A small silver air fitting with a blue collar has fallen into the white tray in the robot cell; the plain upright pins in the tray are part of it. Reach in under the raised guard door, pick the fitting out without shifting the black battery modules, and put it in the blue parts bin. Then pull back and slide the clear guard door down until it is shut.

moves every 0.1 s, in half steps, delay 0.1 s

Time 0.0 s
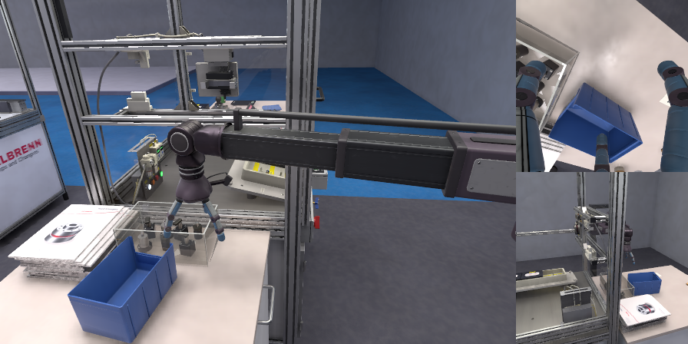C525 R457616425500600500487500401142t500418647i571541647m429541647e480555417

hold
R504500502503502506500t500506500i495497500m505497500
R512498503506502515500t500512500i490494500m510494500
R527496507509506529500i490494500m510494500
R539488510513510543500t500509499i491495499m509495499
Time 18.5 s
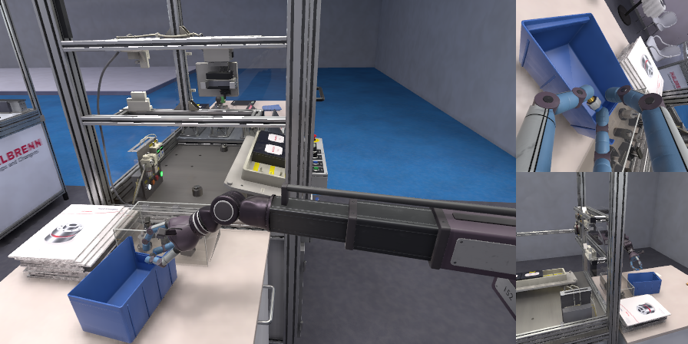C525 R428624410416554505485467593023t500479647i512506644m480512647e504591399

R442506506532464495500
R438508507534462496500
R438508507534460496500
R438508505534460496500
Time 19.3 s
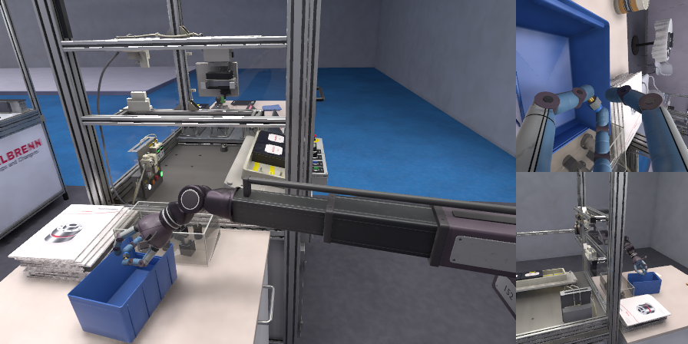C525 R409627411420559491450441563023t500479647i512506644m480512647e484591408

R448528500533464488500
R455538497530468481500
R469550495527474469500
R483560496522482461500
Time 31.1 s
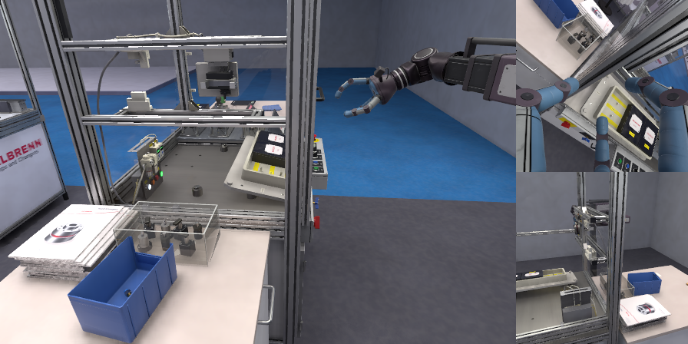C525 R566555492413549508497480598066t500459647i536520647m465521646e625525461

R524500648468528503500
R522500648468530503500
R518500649466530504500
R516500649464532506500
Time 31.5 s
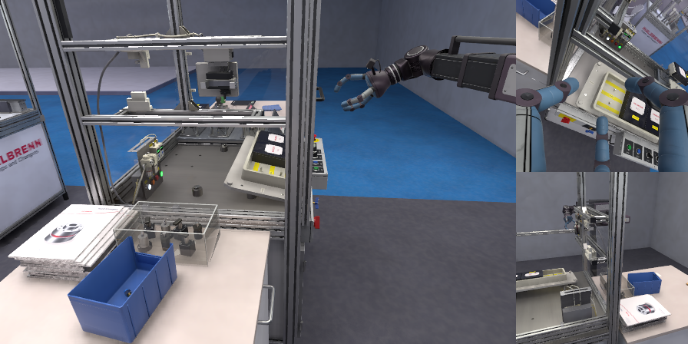C525 R570555516414549513513497599066t500459647i536520647m465521646e627525481

R516500645462532506500
R514500641462534506500
R509500634461534508500
R506500624463532508500
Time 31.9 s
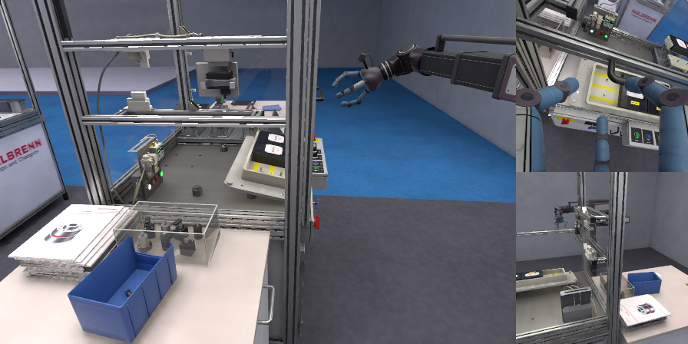C525 R572556539415549517530518594066t500459647i536520647m465521646e628525501

R504498608465530508500
R502500590469526507500
R499500568475522507500
R498500551480516504500
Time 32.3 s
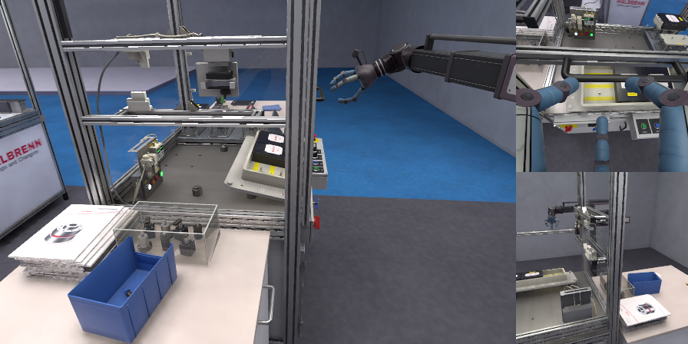C525 R573555556416549521542537583066t500459647i536520647m465521646e628525517

R497500530486510504500
R498498516
hold
hold
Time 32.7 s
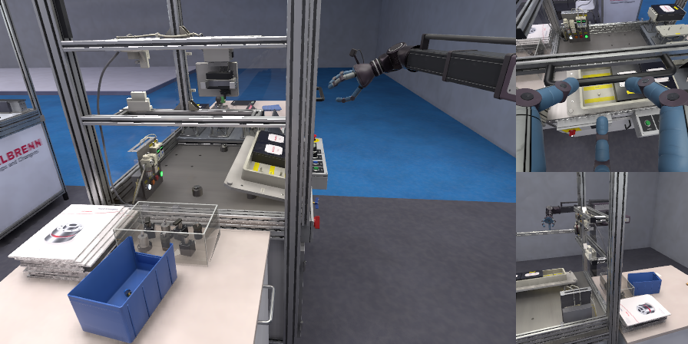C525 R572555561416549522546544577066t500459647i536520647m465521646e628525523

hold
R486502504t500503500i497499500m502499500
R471504507500500496500t500508500i492496500m507496500
R455508511499502494500t500512500i489494500m510494500
R447512514499502492500t500512500i489494500m510494500
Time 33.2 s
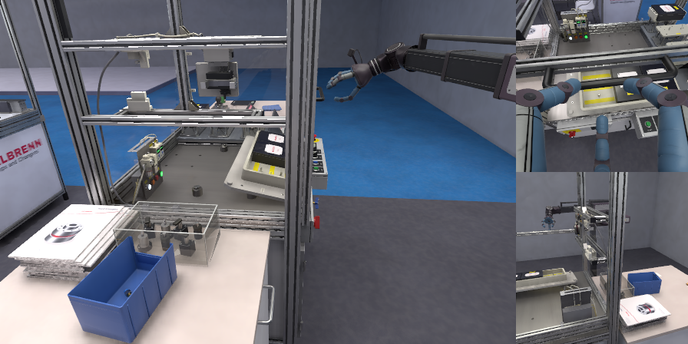C525 R570556562416550522546544577058t500464647i532519647m468519646e626525523

R449514514499502490500t500512500i489493500m510494500
R455516513499500490500t500512500i489493500m510494500
R465516510499500490500t500512500i489494500m510494500
R475514507499500492500t500505500i495497500m509495500
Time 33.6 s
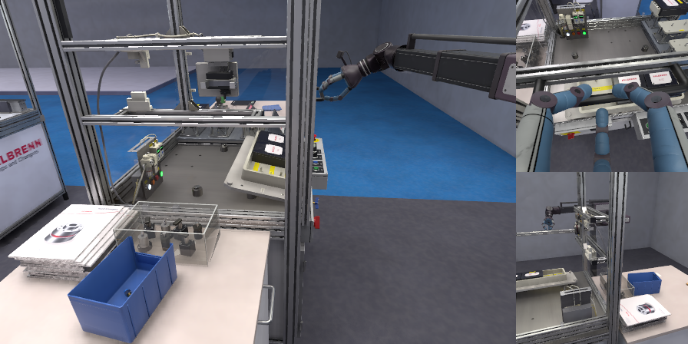C525 R562558564419554523549542576028t500479647i519511647m480512647e618525525

R482510504t500504500i496498500m504497500
Ri497499499m502499499
Rt500505498i492496496m506496496
Rt500508496i489494494m510494494
